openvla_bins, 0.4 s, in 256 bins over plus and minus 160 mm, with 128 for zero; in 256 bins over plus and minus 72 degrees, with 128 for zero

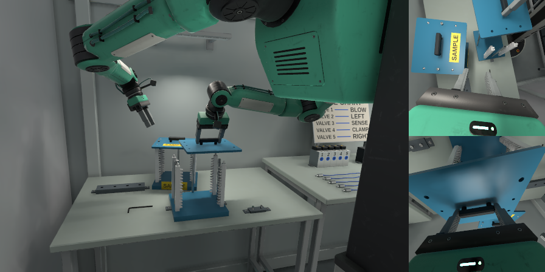R 17 15 949, -15 76 63, -96 2 -26, 80. L -230 -53 1011, 44 89 15, -10 21 -97, 40. Base. Camera 499, 3 -98 -22

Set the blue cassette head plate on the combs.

98 142 113 128 129 128 161 128 128 128 128 128 128 94 128 128 128
